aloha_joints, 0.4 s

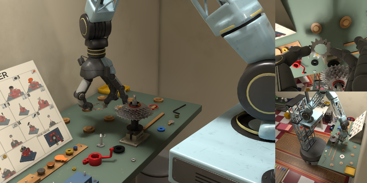R joints -16 33 -23 114 21 36 79, 652 -31 110, 1 0 -100, -18 -98 0, 49, tips 0 -38 161, 30 95 176, 0 35 163, -30 95 176. Torso joints 510. Camera -206 791 618, 60 -72 -36, -77 -64 0
[-0.274, 0.571, -0.405, 1.996, 0.361, 0.636, 1.383, 0.32, 0.000, -0.038, 0.161, 0.030, 0.095, 0.176, 0.000, 0.035, 0.163, -0.030, 0.095, 0.176, 0.510]

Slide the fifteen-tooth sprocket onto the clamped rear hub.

[-0.199, 0.382, -0.345, 2.112, 0.201, 0.674, 0.994, 0.23, 0.000, -0.031, 0.158, 0.030, 0.095, 0.176, 0.000, 0.023, 0.159, -0.030, 0.094, 0.176, 0.510]
